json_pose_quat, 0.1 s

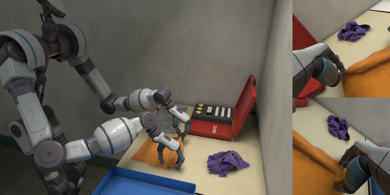R 741 -46 28, 0 0 -100, 100 1 0, 55, tips 21 20 153, 30 96 155, 6 96 155. L 749 186 57, 3 0 -100, -100 -1 -3, 0, tips 23 -53 152, 31 -71 154, 6 -64 152. Base. Camera 974 -1063 802, -30 87 -38, 94 33 0
{"right": {"position": [0.741, -0.046, 0.028], "rotation": [0.001, 0.704, 0.710, -0.002], "gripper": 0.055, "thumb": [0.021, 0.020, 0.153], "index": [0.030, 0.096, 0.155], "middle": [0.006, 0.096, 0.155]}, "left": {"position": [0.749, 0.186, 0.057], "rotation": [0.010, -0.711, 0.703, -0.012], "gripper": 0.000, "thumb": [0.023, -0.053, 0.152], "index": [0.031, -0.071, 0.154], "middle": [0.006, -0.064, 0.152]}, "base": [0.000, 0.000, 0.000]}

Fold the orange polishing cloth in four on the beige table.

{"right": {"position": [0.741, -0.046, 0.025], "index": [0.030, 0.095, 0.155], "middle": [0.005, 0.096, 0.155]}, "left": {"thumb": [0.026, -0.084, 0.136], "index": [0.029, -0.046, 0.143], "middle": [0.006, -0.057, 0.149]}}
